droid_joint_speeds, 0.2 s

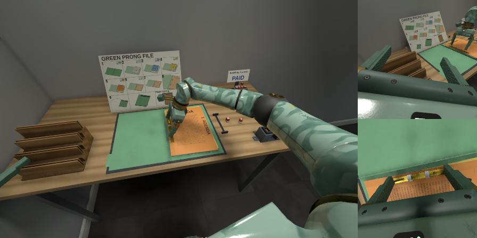R joints 72 32 -76 72 -118 80 -67, 579 -156 42, 8 36 -93, 98 -21 0, 110. L joints -6 51 15 116 -75 40 -89, 487 321 233, 75 -65 -7, -63 -69 -35, 110. Torso joints 331. Base. Head -22 46. Camera 143 -30 546, 65 -26 -72, -37 -93 0

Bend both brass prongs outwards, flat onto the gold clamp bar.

[-0.07, -0.04, -0.01, -0.09, 0.00, -0.09, -0.03, 0.00, 0.00, 0.00, 0.00, 0.00, 0.00, 0.00, 0.00, 0.00, 0.000, 0.000, 0.000, 0.00, 0.00, 0.00]
